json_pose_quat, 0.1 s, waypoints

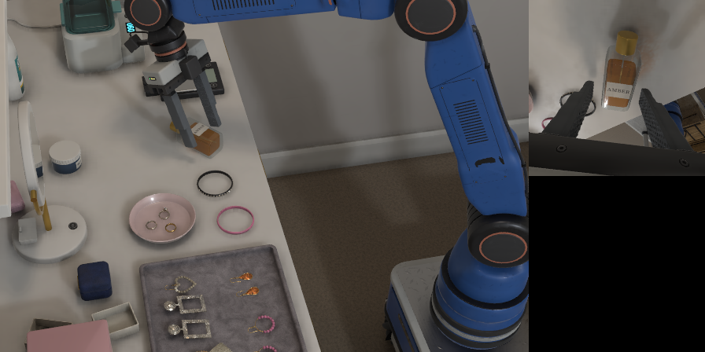R 866 -246 806, -25 29 -92, -74 -67 -1, 66. Camera 1044 1028 1943, -17 -69 -70, -98 21 2
{"arm": {"position": [0.866, -0.246, 0.806], "rotation": [0.082, -0.896, 0.399, 0.176], "gripper": 0.066}}

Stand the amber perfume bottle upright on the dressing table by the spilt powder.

{"arm": {"position": [0.859, -0.240, 0.787], "rotation": [0.089, -0.892, 0.399, 0.192]}}
